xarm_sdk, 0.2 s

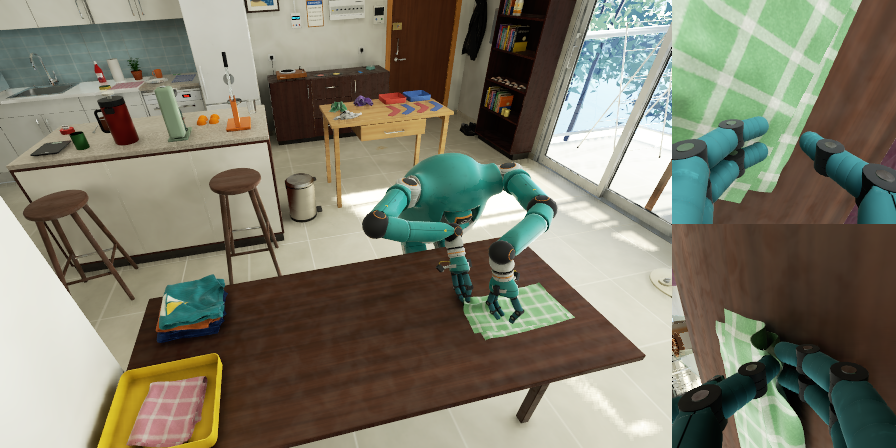R 512 -152 26, 67 -1 -74, -74 -1 -67, 0, tips 0 -11 146, 12 1 147, -12 1 147. L 633 -82 48, 28 12 -95, 88 36 31, 24, tips 0 21 145, 12 -20 147, -12 -20 147. Base. Camera 1253 -731 959, -81 14 -58, 20 98 -5
right.set_servo_cartesian([511.6, -152.4, 25.6, -137.9, -0.5, -89.9])
right.set_gripper_position(0)
right.move_thumb(0.0, -11.1, 146.0)
right.move_index(11.5, 0.6, 146.8)
right.move_middle(-11.5, 1.4, 146.7)
left.set_servo_cartesian([632.9, -82.3, 47.5, 162.0, -0.4, 112.4])
left.set_gripper_position(165)
left.move_thumb(0.0, 21.2, 145.4)
left.move_index(11.5, -20.4, 146.8)
left.move_middle(-11.5, -20.3, 146.6)
base.move(0.0, 0.0, 0.0)

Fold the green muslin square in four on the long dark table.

right.set_servo_cartesian([511.8, -152.2, 25.8, -137.9, -0.5, -89.9])
right.set_gripper_position(1)
right.move_thumb(0.0, 2.0, 140.3)
right.move_index(11.5, -8.4, 142.6)
right.move_middle(-11.5, -8.1, 142.2)
left.set_servo_cartesian([632.8, -82.3, 39.3, 162.0, -0.4, 112.4])
left.set_gripper_position(168)
left.move_thumb(0.0, 20.7, 145.9)
left.move_index(11.5, -20.7, 146.9)
left.move_middle(-11.5, -20.9, 146.6)
